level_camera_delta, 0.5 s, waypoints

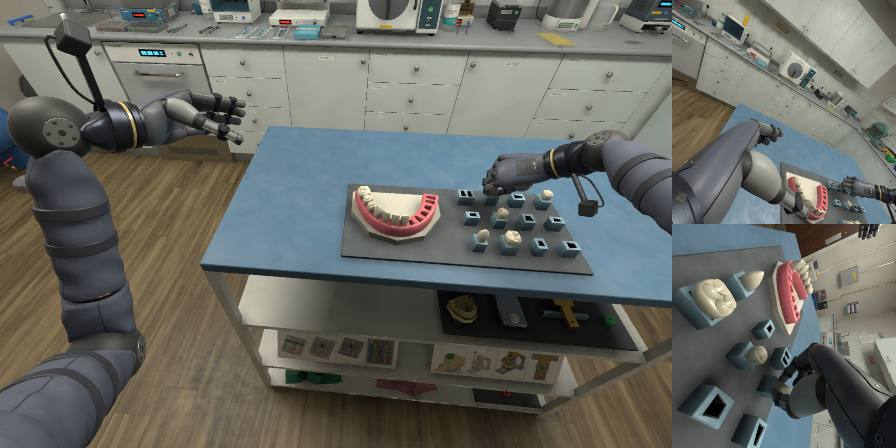R 384 475 566, 5 86 51, -100 0 10, 4, tips 15 34 124, 16 61 125, 7 44 73, -10 40 65, -21 39 58. L -159 234 454, 92 35 17, 20 -5 -98, 96, tips 15 12 123, 21 -106 124, 4 -106 125, -13 -107 122, -28 -104 102. Camera 524, 0 72 69, 100 0 0

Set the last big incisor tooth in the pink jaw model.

R500474499500500500496t501510496i501491497m500500494r500500494l501500495 L500500500
